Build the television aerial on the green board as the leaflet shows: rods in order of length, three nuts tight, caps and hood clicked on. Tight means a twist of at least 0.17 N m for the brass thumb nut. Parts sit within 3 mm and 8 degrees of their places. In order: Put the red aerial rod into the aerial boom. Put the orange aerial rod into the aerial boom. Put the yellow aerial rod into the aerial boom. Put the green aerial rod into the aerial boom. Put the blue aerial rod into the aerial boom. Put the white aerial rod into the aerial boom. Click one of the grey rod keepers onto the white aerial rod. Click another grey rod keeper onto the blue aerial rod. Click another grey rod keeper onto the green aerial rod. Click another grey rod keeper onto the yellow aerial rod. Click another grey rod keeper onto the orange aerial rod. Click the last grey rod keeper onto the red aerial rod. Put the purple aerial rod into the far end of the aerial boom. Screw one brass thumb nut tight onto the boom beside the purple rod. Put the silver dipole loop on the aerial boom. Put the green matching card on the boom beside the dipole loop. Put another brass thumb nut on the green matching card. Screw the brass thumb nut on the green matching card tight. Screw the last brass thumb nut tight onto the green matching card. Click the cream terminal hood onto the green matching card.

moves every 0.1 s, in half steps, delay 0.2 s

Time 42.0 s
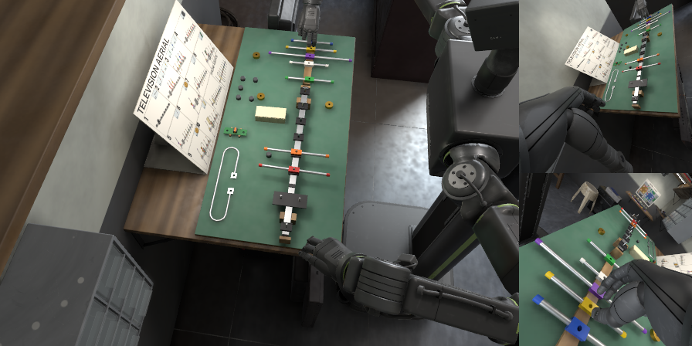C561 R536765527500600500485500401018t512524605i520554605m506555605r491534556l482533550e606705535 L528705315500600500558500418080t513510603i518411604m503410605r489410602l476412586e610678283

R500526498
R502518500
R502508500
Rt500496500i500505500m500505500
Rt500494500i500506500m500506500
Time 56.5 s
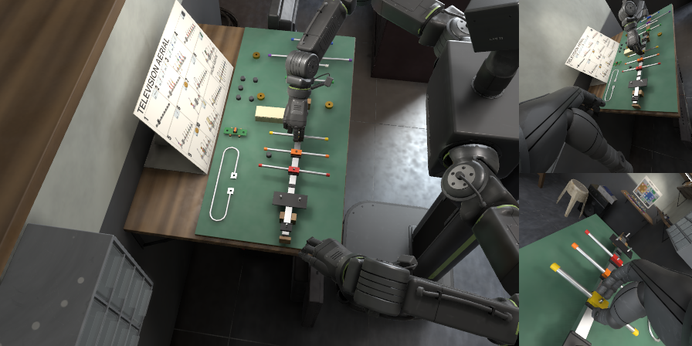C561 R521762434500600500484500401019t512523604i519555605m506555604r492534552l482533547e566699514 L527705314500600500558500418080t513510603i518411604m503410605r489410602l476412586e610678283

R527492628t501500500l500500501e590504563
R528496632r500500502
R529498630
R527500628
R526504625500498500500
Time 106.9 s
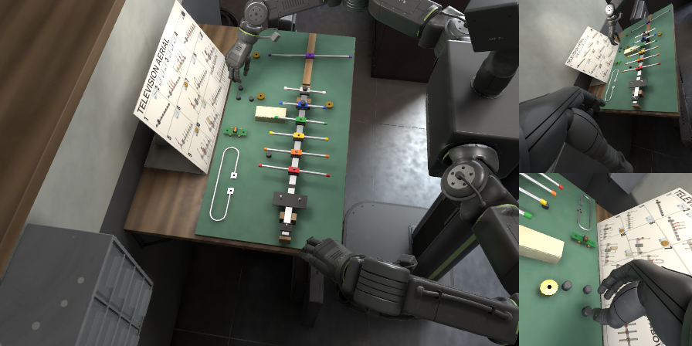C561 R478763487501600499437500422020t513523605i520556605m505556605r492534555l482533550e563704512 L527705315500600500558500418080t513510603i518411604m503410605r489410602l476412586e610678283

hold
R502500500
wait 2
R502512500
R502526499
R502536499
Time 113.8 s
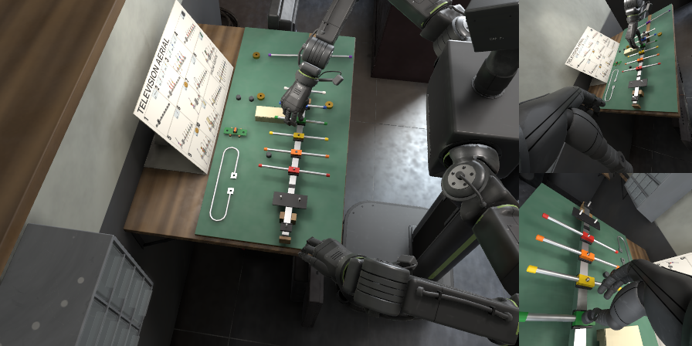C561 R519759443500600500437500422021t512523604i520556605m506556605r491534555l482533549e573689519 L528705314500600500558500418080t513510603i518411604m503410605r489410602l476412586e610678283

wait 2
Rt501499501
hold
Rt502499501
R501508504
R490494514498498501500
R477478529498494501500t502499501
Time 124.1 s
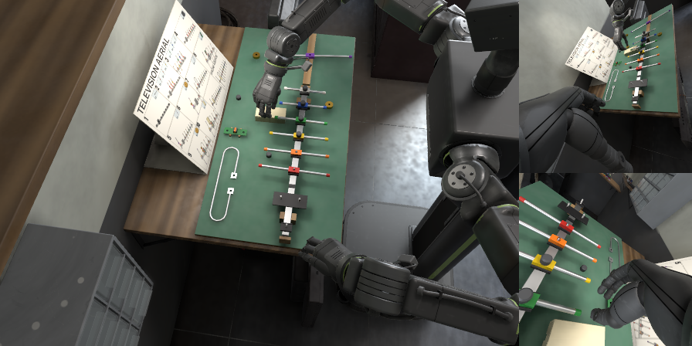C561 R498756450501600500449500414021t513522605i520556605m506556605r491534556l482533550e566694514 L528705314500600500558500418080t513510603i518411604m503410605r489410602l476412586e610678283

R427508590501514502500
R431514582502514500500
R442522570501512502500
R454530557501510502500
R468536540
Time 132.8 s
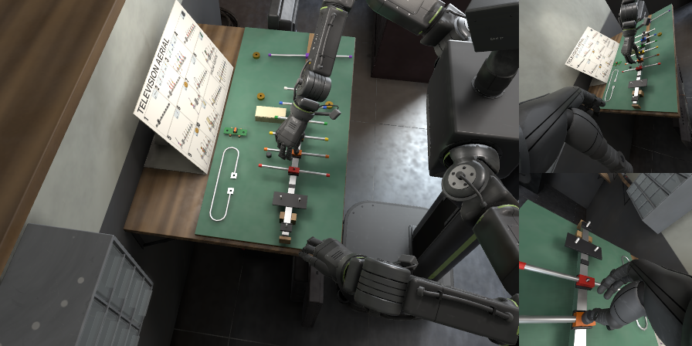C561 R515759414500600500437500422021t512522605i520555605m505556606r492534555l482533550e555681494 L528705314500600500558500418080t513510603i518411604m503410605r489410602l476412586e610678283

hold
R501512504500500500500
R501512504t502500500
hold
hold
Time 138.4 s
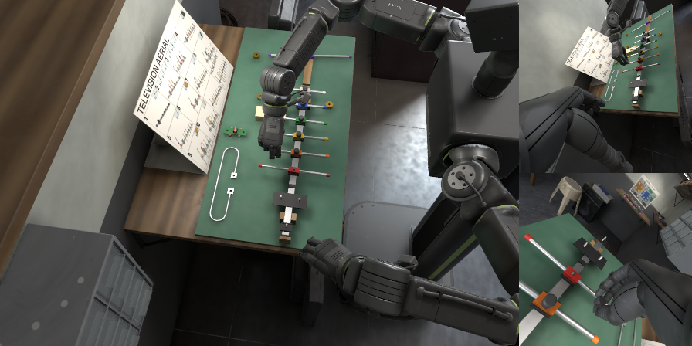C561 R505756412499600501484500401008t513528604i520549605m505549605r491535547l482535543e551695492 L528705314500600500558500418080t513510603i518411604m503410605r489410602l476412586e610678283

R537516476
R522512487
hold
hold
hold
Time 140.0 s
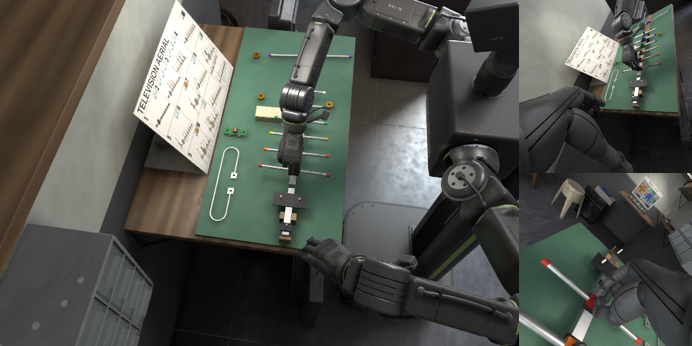C561 R516762404500600500484500401010t512527604i521549605m506550605r491536547l482536543e549693489 L528705314500600500558500418080t513510603i518411604m503410605r489410602l476412586e610678283

Rt500496500i500504500m500504500
Ri500504500m500504500r500499501l500499501
Rt500498500l500498502
Rr500498503l501498505
R504496501i499501500r500499505l500499503
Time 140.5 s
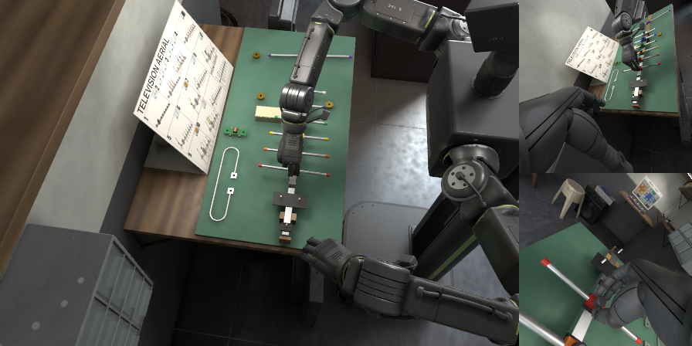C561 R516762404500600500484500401018t512523604i520554605m506555605r491536548l482535543e549693489 L528705314500600500558500418080t513510603i518411604m503410605r489410602l476412586e610678283

R504490501l500500502
R502484500r500500503l500500501
R501478496r500499502l500500501
R498478489r500500502l500500501
R497486479r500500502l500500501
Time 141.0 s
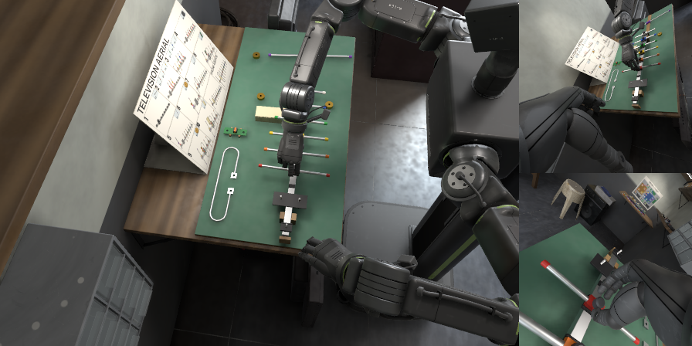C561 R516760403500600500484500401021t512522604i520556605m506556605r492534553l481533547e550692489 L528705314500600500558500418080t513510603i518411604m503410605r489410602l476412586e610678283

R494496472l501500501
R497506479
R498512491l501500501
R502514500
R501512502e499504498
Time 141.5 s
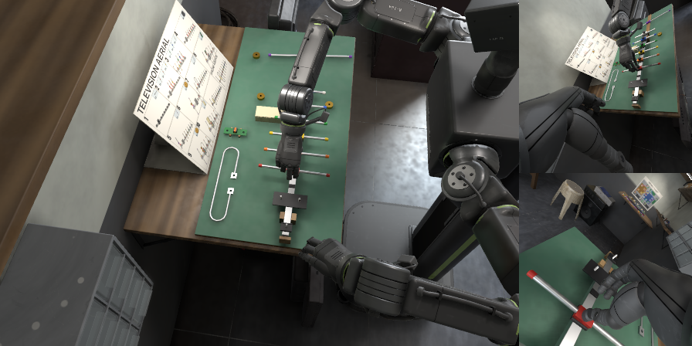C561 R515758399500600500484500401021t512522604i520556605m506556605r492534555l482533549e548692485 L528705314500600500558500418080t513510603i518411604m503410605r489410602l476412586e610678283

Re499504498
R502512500
hold
R501512502
Rt501501501
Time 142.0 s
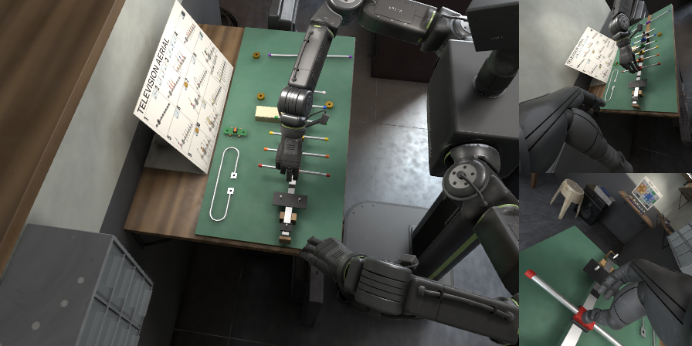C561 R515759399500600500484500401021t512522604i520556605m506556605r492534555l482533550e548692484 L528705315500600500558500418080t513510603i518411604m503410605r489410602l476412586e610678283

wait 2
R504494517498498500500
R509478539
R515474576e531488567
R522480606498498501500e546496591
R526492625500496500500e556506600
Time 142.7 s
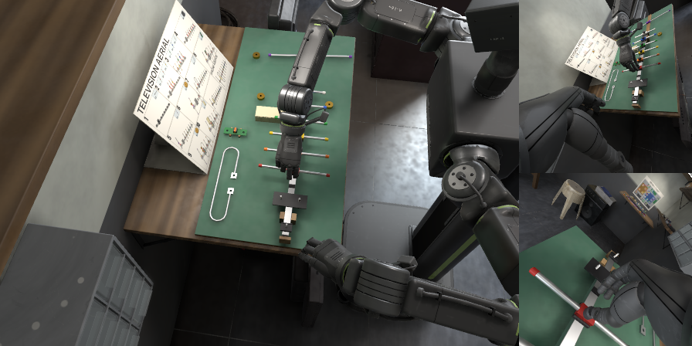C561 R515758401500600501485501401020t513523605i520556605m506556605r492534555l482533550e549692487 L527705314500600500558500418080t513510603i518411604m503410605r489410602l476412586e610678283

R526496632e565514600
R524498633500496498500e572518595
R522500633e579520591
R524500633500496498500e581520581
R526500634e584516571
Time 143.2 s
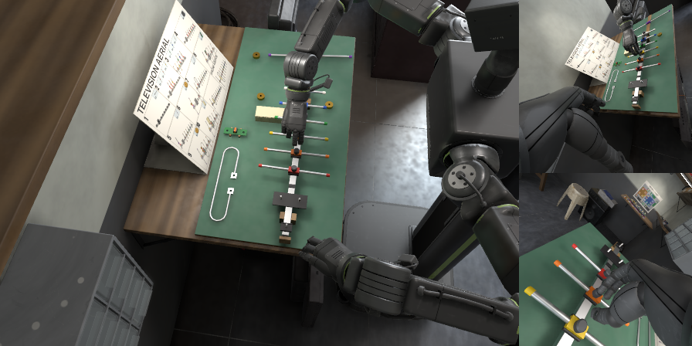C561 R519756428499600500487500401020t513523605i520556605m506556605r492534555l482533550e562693509 L528705315500600500558500418080t513510603i518411604m503410605r489410602l476412586e610678283

R526500634500496498500
R526500632
R524500631502496499500
R524498633502496500500e574510536
R524500633
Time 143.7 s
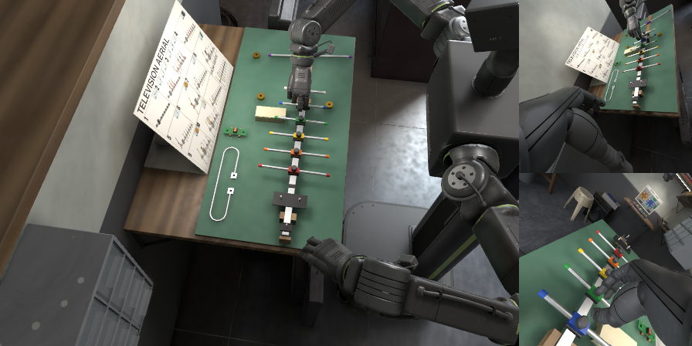C561 R524756458500600499489499401020t513523605i520556605m506556605r492534556l482533550e582697526 L528705315500600500558500418080t513510603i518411604m503410605r489410602l476412586e610678283

R524500633500496498500
R524500633
R524500631502496499500
R523504627
R523508621502496500500e525504506
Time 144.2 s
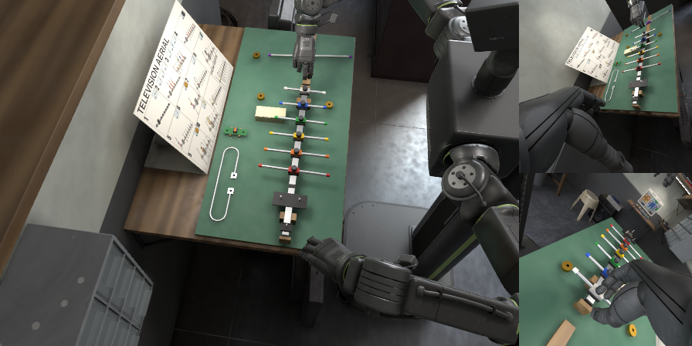C561 R529756488500600499491499400020t513523605i520556605m506556605r492534556l482533550e598700533 L528705315500600500558500418080t513510603i518411604m503410605r489410602l476412586e610678283

R520516607e514502503
R517522591e506502501
R513530567502498499500
R510532544
R505524522
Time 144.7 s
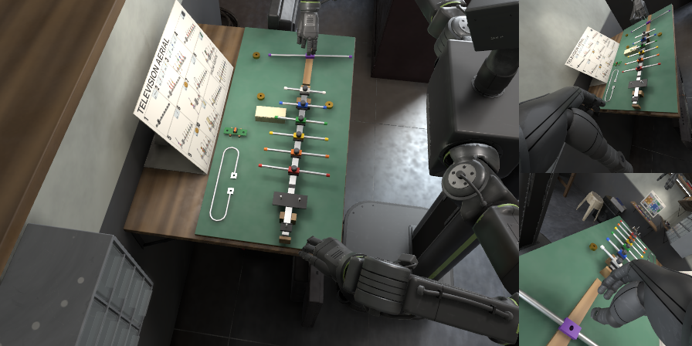C561 R534759513499600499494499400020t513523605i520556605m506556605r492534555l482533550e604702535 L528705315500600500558500418080t513510603i518411604m503410605r489410602l476412586e610678283

hold
hold
hold
hold
hold
hold
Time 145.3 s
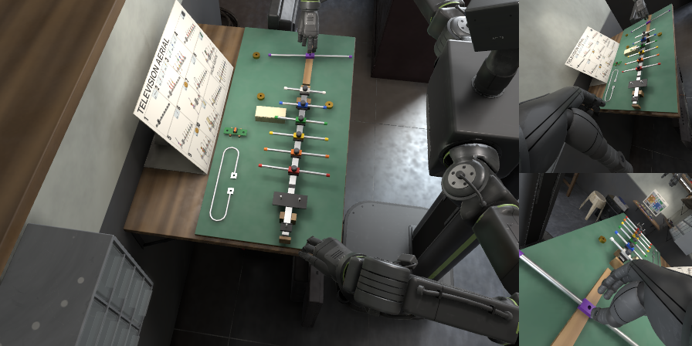C561 R535763519500600500494500400020t513523605i520556605m506556605r492534556l482533550e604703535 L528705315500600500558500418080t513510603i518411604m503410605r489410602l476412586e610678283

R500498498
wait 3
R502512499
R502528500
R500538500
R500538500
R502530500
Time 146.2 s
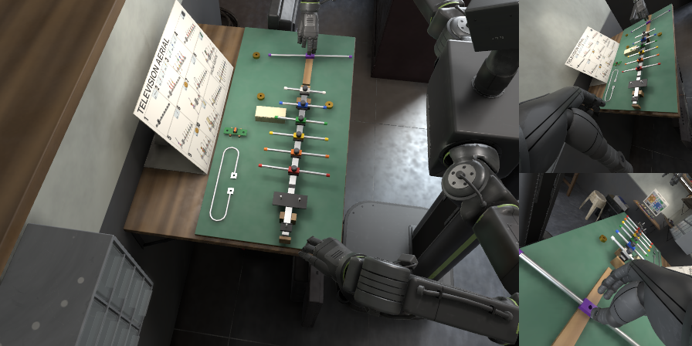C561 R534765519500600500494500400020t513523605i520556605m506556605r492534556l482533550e603703535 L528705315500600500558500418080t513510603i518411604m503410605r489410602l476412586e610678283

R502522500
hold
R502504499
hold
Rt500504500i500498501m500497500
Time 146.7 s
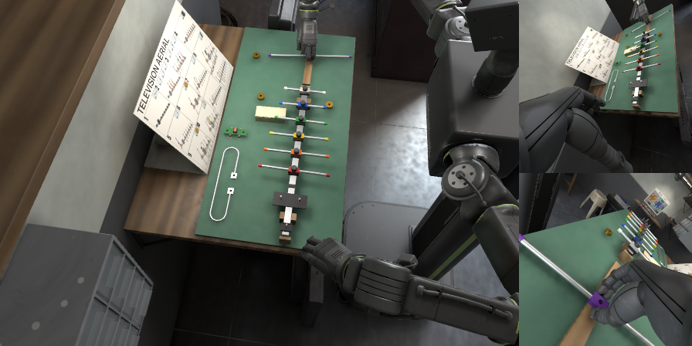C561 R534772519500600500494500400020t513523605i520556605m506556605r492534556l482533550e602705534 L528705315500600500558500418080t513510603i518411604m503410605r489410602l476412586e610678283

R502500500t500506500i500496501m500495500
Ri500495500m500495500
Rt500507498i500496499m500497499
Rt501516494i499492497m499493497r500500498l500500499
Rt501512496i500495498m499495498l500500498
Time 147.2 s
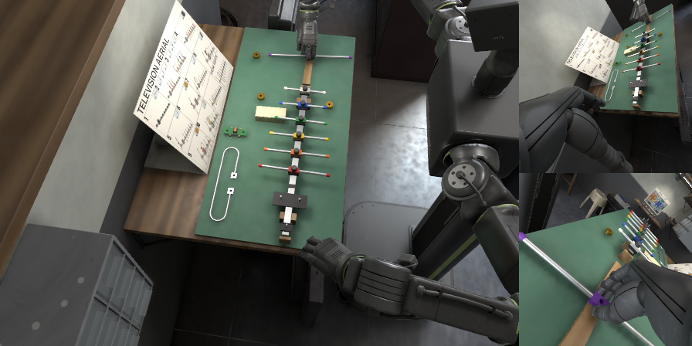C561 R534772519500600500494500400014t513526605i520553606m506552606r492534555l482533550e602705534 L528705315500600500558500418080t513510603i518411604m503410605r489410602l476412586e610678283

R502494499t501515495i499493498m499493497r500500497
R501468496t502521491i498489496m500489495l501500498
R499442487t503525489i498488495m500488494r500500498l501500498
R496426458i498487495r500500498
R490426428500502500500m499487494r500500498l500500498
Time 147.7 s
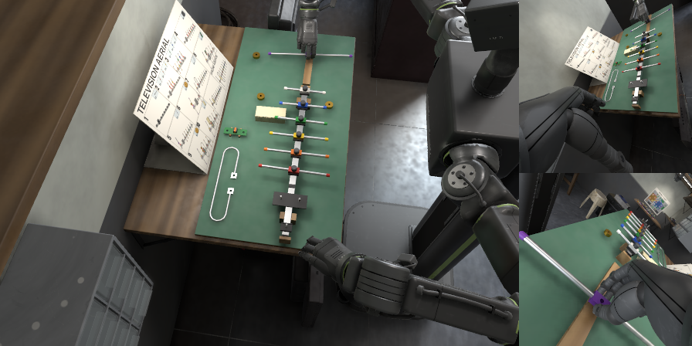C561 R534769519500600500494500400010t513529604i519552605m506552605r492534553l482533547e602705534 L528705315500600500558500418080t513510603i518411604m503410605r489410602l476412586e610678283

R487442400t503525489r500500498l500500498e493478496
R484462385498502500500
R482480378498502500500t502523490i499488496m498488495r500500498l500501498
R483492375498504500500
R481496374t502522491i498489496m499489495r500501498
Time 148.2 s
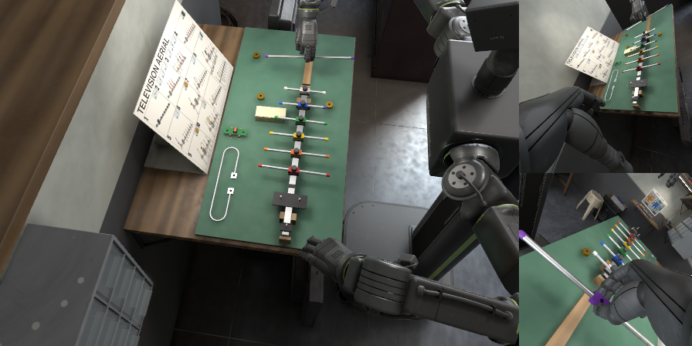C561 R531756500500600501493501400010t513529604i519552605m506552605r492533550l482534544e602701534 L528705315500600500558500418080t513510603i518411604m503410605r489410602l476412586e610678283

R481498372t502521492l500501499e443488480
R483500375498502501500t502520492i498490496m500490495e436484474
R483500375t502519493i499490497r500501499e431484469
R483500375498502501500e425486462
R481500372498502501500t502520492
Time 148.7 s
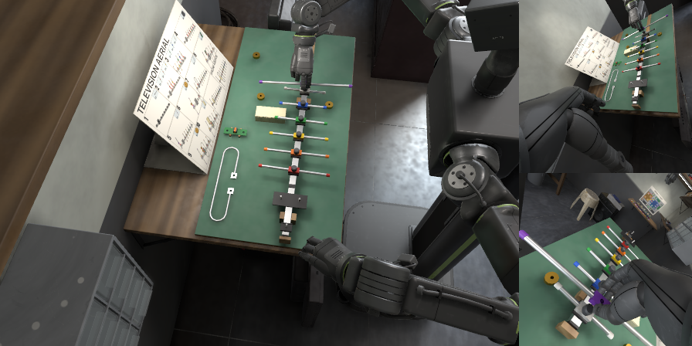C561 R526755471500600501491501400010t513528604i519552605m505552605r492534548l482535543e590698530 L528705315500600500558500418080t513510603i518411604m503410605r489410602l476412586e610678283

R483500373498504501500r499501500
R483500375
R481500374t502519493i499491497m500491496e420480431
R481500374500502502500
R481500374
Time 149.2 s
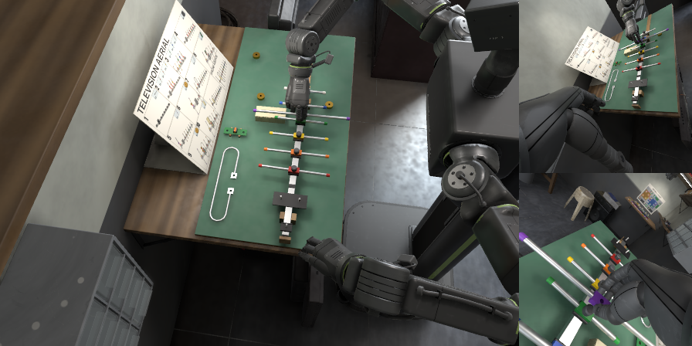C561 R522755442500600500489500401011t513528604i520552605m505551605r491536547l482535543e573695520 L528705315500600500558500418080t513510603i518411604m503410605r489410602l476412586e610678283

R483500375498504501500
R483500375t502518493e434490404
R483500375i498492497e440488397
R481500374500502502500t502517494m499492496
R481498374t502518493m499491496
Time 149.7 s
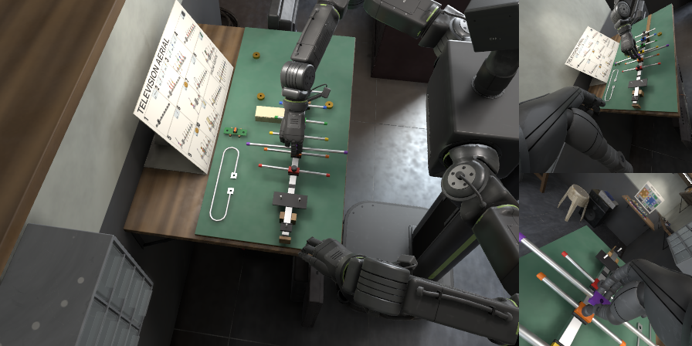C561 R517756413500600500488500401011t513528604i520552605m506552605r491536547l482535543e555691500 L528705314500600500558500418080t513510603i518411604m503410605r489410602l476412586e610678283

R481498374500504502500t502519493i499491497
R480500376t502521491i499489496m499490495e469508381
R481502380t502522491m499489495e477510381
R484502385498502501500e485524391
R487504398e489546407
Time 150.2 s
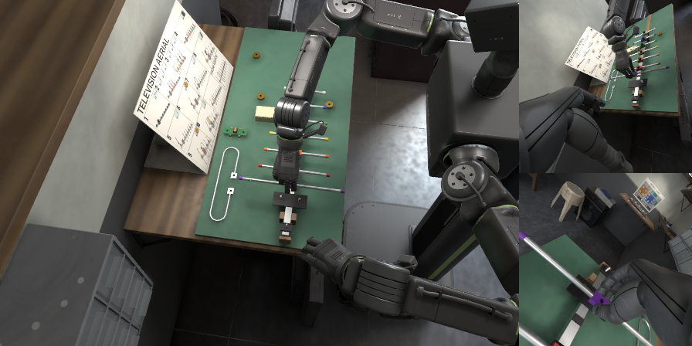C561 R512756385501600501486501401010t513528604i520552605m506552605r491536547l482535543e545691474 L528705314500600500558500418080t513510603i518411604m503410605r489410602l476412586e610678283

R488506413e495554419
R489512434497502503500e497554434
R493514451e501546451
R498512473e499532469
R501506488500502502500e500516484
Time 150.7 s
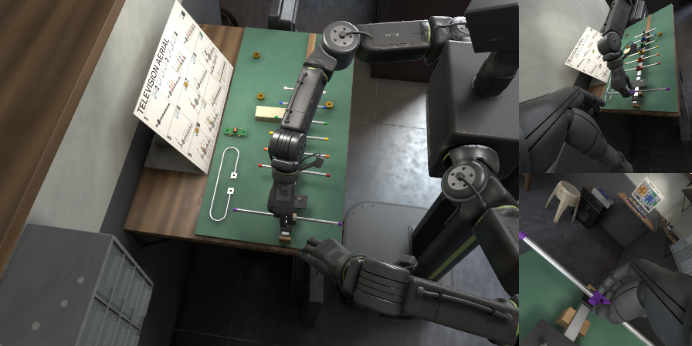C561 R509757364501600500485500401010t513528604i520552605m506552605r491536547l482535543e543700454 L528705314500600500558500418080t513510603i518411604m503410605r489410602l476412586e610678283

hold
hold
R501498502
hold
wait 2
R503498505
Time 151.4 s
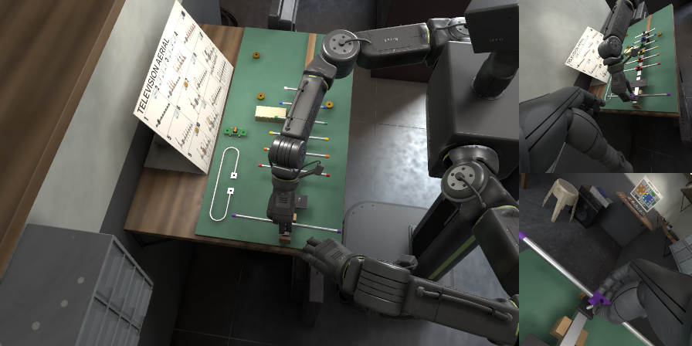C561 R509759361500600500484500401010t513528604i520552605m506552605r491536547l482535543e543703450 L528705314500600500558500418080t513510603i518411604m503410605r489410602l476412586e610678283

hold
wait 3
R503500503500498500500
R503504503
R505508503500496500500e500524498
R503508503
